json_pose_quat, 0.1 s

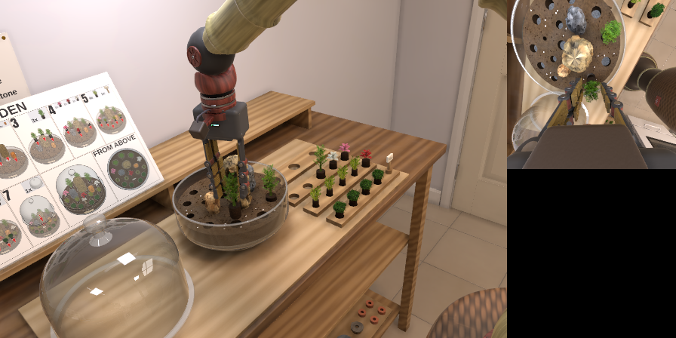R 580 -198 187, 0 0 -100, -100 -3 0, 38. Camera 223 422 644, 38 -77 -51, -92 -39 -9
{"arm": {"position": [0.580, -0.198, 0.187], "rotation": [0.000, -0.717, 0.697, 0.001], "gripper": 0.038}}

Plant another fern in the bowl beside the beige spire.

{"arm": {"position": [0.580, -0.197, 0.176], "gripper": 0.031}}
